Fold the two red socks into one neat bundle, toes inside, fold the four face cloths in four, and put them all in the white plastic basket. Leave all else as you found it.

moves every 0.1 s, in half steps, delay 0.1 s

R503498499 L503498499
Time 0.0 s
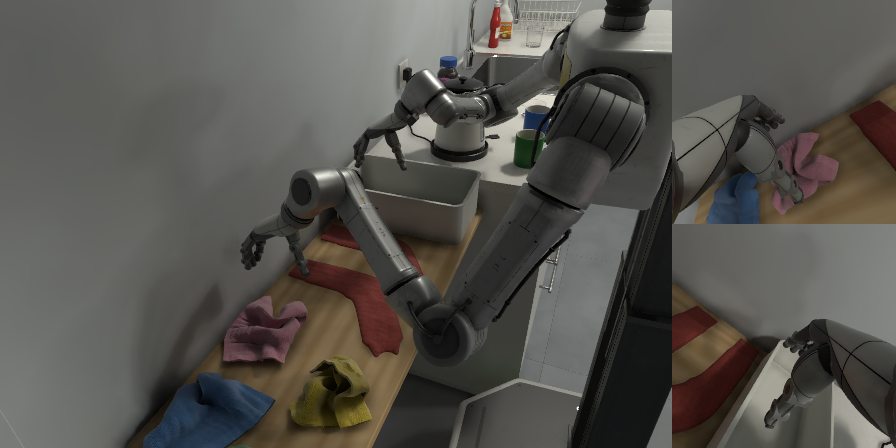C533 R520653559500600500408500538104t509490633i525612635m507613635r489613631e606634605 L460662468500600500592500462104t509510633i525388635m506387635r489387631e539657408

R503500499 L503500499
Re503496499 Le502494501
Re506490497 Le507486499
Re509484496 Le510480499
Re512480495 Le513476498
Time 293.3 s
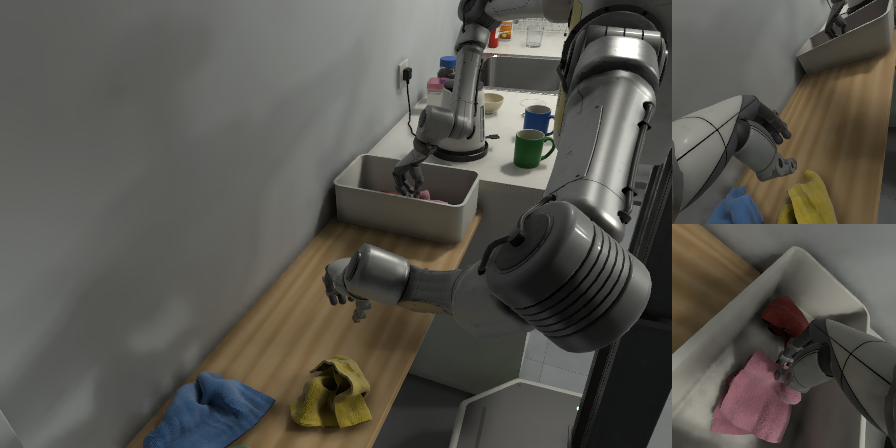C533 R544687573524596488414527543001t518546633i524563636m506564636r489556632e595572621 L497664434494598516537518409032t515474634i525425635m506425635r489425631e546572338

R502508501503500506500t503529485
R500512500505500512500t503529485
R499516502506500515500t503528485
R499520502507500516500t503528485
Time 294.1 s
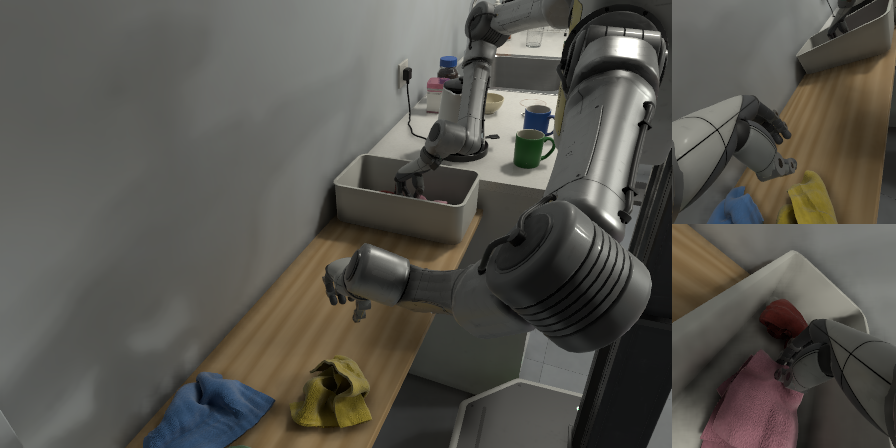C533 R542694574507600496411508544000t518547633i524563636m506564636r489556632e600584619 L497663434494598516537518409032t515474634i525425635m506425635r489425631e546572338

R502508501t503528485
Rt503528486
Rt503528486
Rt503528486
Rt503528486
Rt503525487i498480492m500489495
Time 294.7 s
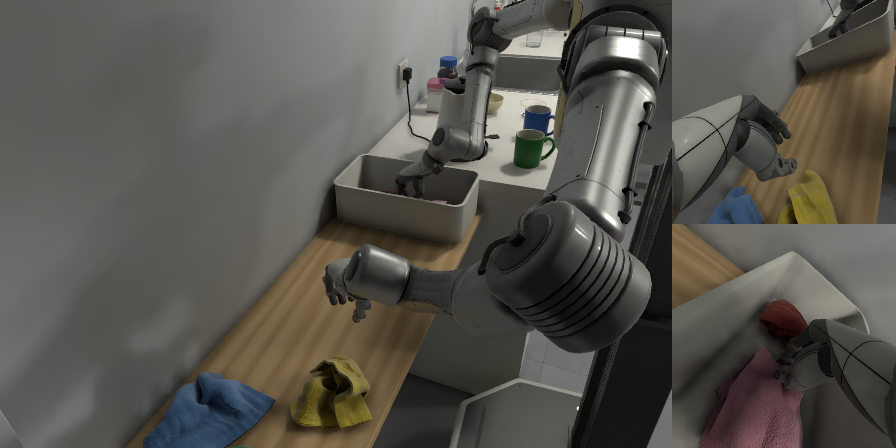C533 R542695574505600498410505544001t518547633i525563636m506564636r489556632e601585619 L497663434494598516537518409032t515474634i525425635m506425635r489425631e546572338

Rt500511495i499490496m500495497r500505500
Rt498493500i500501499m500503499r500508499
Rt497485501i499506499m500506499r500513500
Rt497484502i499506500m500506500r500509500
Rt497485502i500506500r500506500
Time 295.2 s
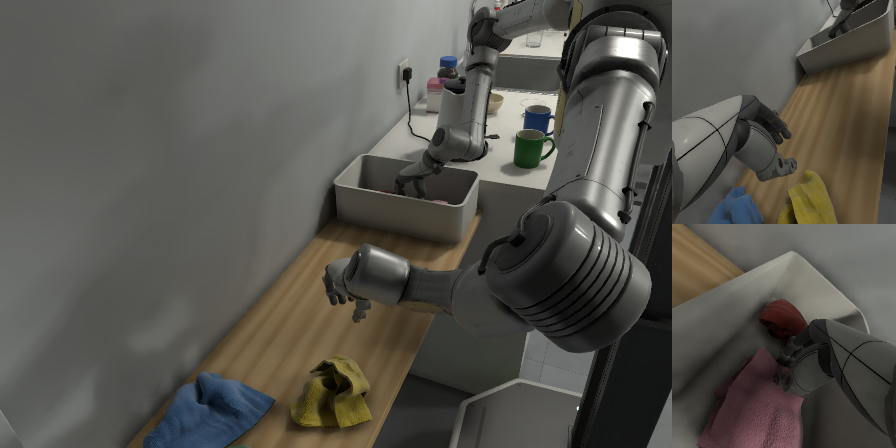C533 R542695574505600498410505544013t517538633i525567635m506568635r489566631e601585619 L497663434494598516537518409032t515474634i525425635m506425635r489425631e546572338

Rt498490501i500502500r500502500
hold
R501498498501500503500m500499500
R500500500502502505500t500499500
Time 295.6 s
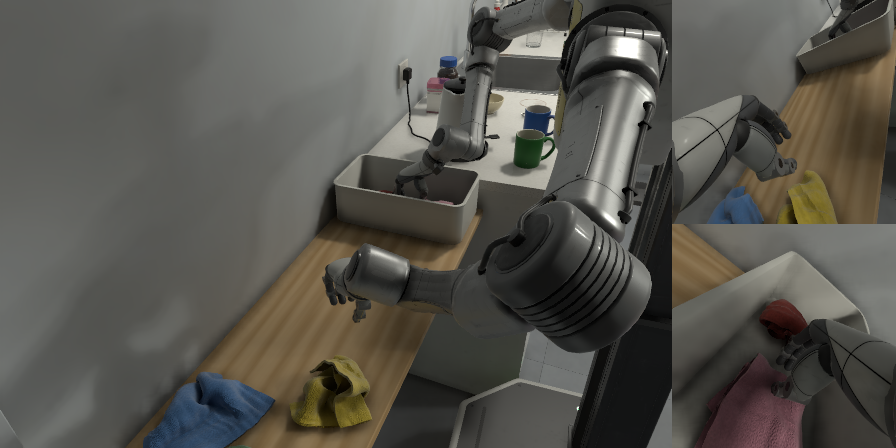C533 R542695574504600498410505544028t515526634i525570635m506570636r489570631e601586619 L497663434494598516537518409032t515474634i525425635m506425635r489425631e546572338

R499500502502502508500t500501500e499508497
R496498503505500512500t500503500
R496496503507500513500t501504500
R496496503507500516500t501504500
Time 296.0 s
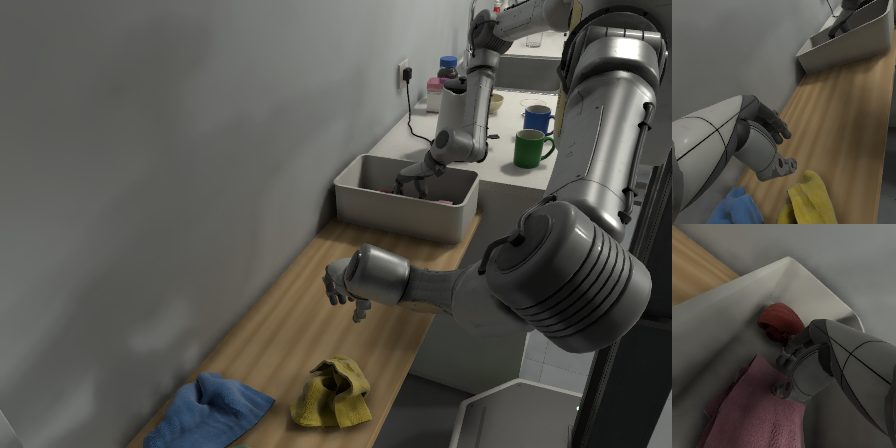C533 R541694575497600501411497545026t515528634i525570635m506569636r489570631e602588618 L497663434494598516537518409032t515474634i525425635m506425635r489425631e546572338

R494496503508500518500t501504500
R490492506508500518500
R489486508507500516500
R484478509507500513500
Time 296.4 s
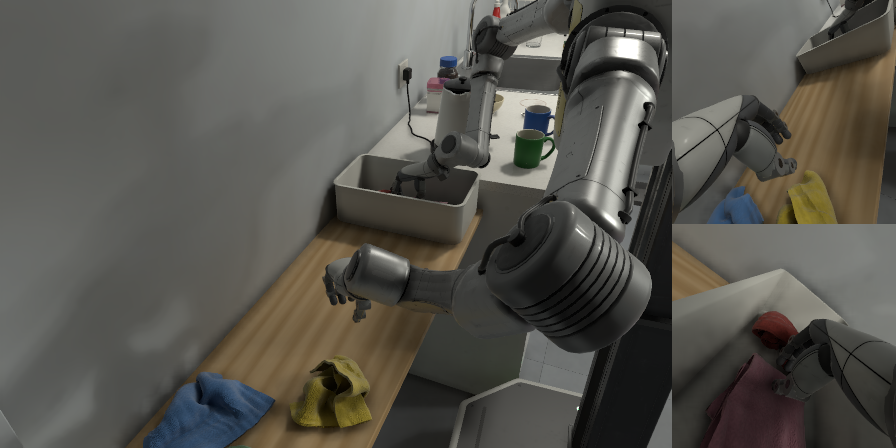C533 R538693576485599507412484544022t515532634i525570635m506569636r489570631e605591618 L497663434494598516537518409032t515474634i525425635m506425635r489425631e546572338

R484472507506500510500e494488503
R491470504503498504500
R496468500
R496466498497496496500
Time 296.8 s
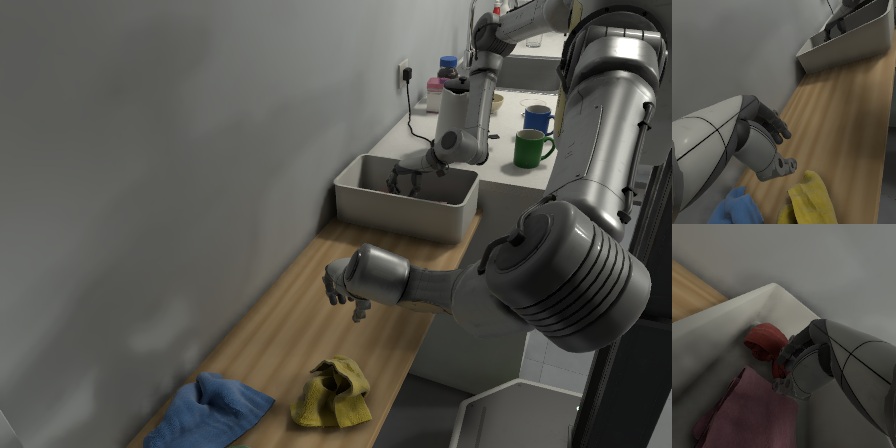C533 R535687577482598509412479543022t515532634i525570635m506569636r489570631e604588619 L497664434494598516537518409032t515474634i525425635m506425635r489425631e546572338

R496462498496496495500
R496460498497494494500
R497462496498494495500e492464510
R498462495497494496500e491462509
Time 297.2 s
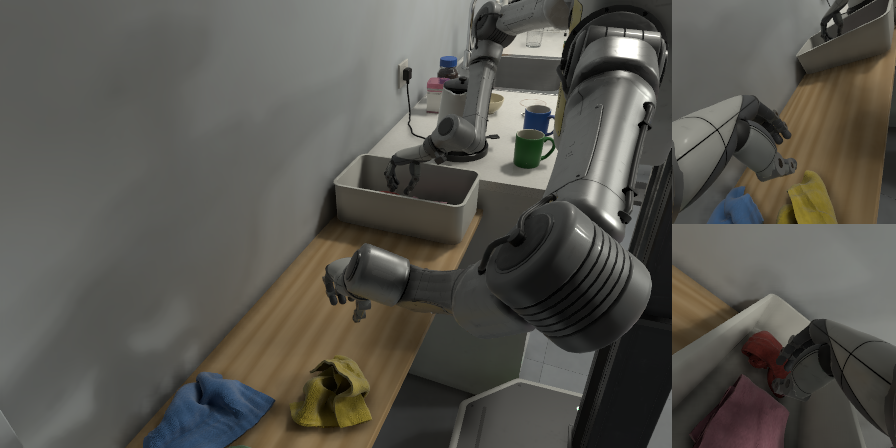C533 R534679576485599507410484540022t515532634i525570635m506569636r489570631e604581621 L497663434494598516537518409032t515474634i525425635m506425635r489425631e546572338

R498464495497494496500
R498466495498492495500
R499466490497492496500
R499466490499492497500
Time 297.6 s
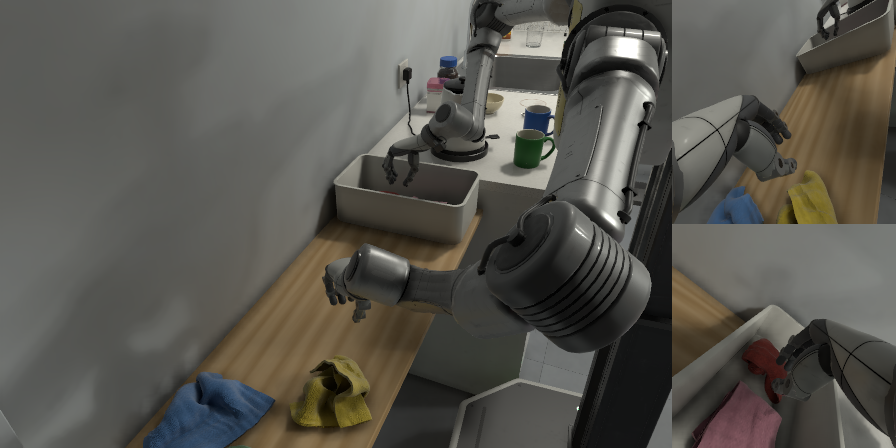C533 R534672575488599504407487536022t515532634i525570635m506569636r489570631e604574623 L497664434494598516537518409032t515474634i525425635m506425635r489425631e546572338

R497466489499492497500
R496468486499492497500
R494468485499490497500e487470502
R495468484499490497500
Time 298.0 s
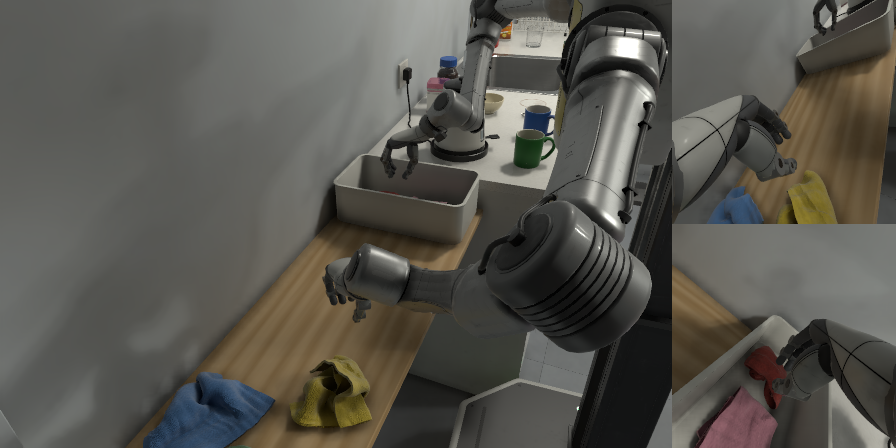C533 R532665572490599503405489530022t515532634i525570635m506569636r489570631e603569624 L497664434494598516537518409032t515474634i525425635m506425635r489425631e546572338

R495468484499490497500
R495470484498492499500
R496476486500492500500
R499482490500494500500
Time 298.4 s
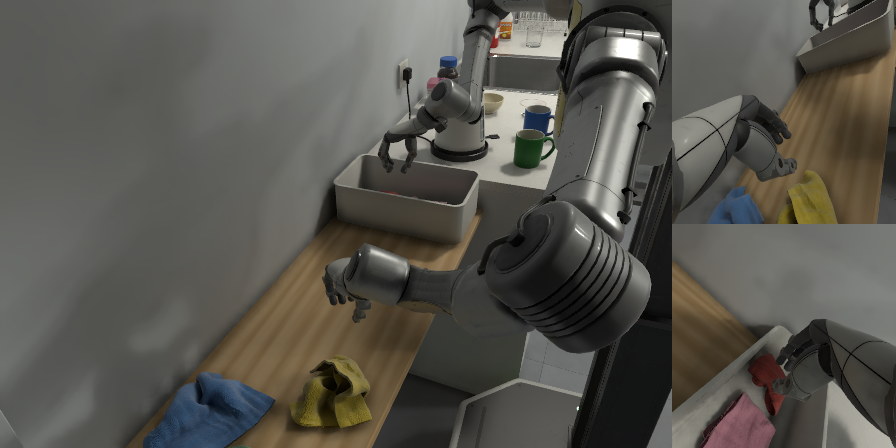C533 R531660569491600502403490524022t515532634i525570635m506569636r489570631e601564624 L497663434494598516537518409032t515474634i525425635m506425635r489425631e546572338

R499488493500496500500
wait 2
R502498501
hold
R502496496500498500500 L504498497500498500500
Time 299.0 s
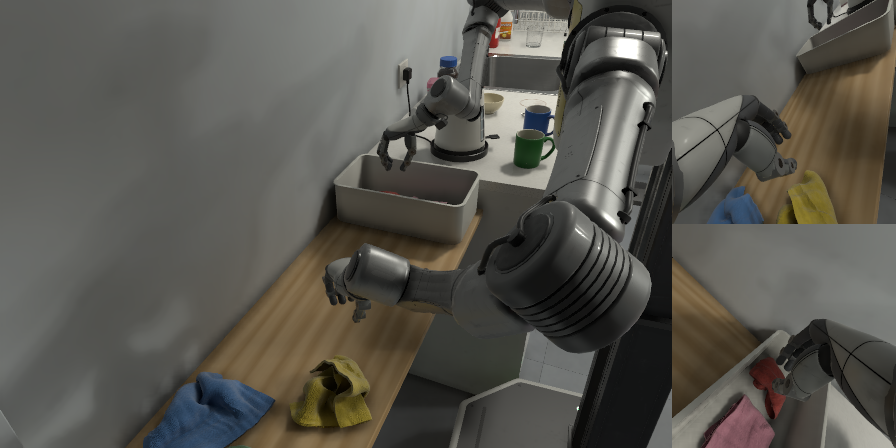C533 R531658568491600502403490522022t515532634i525570635m506569636r489570631e601563624 L497663434494598516537518409032t515474634i525425635m506425635r489425631e546572338

R500494491500496500500 L508500490504494502500
R496490482500492500500 L512500482505490503500t500502500i500498500m500498500r500498500
R495486472500490500500e475492491 L516502470509484505500
R492484464500488500500 L517504464510480508500i500498500
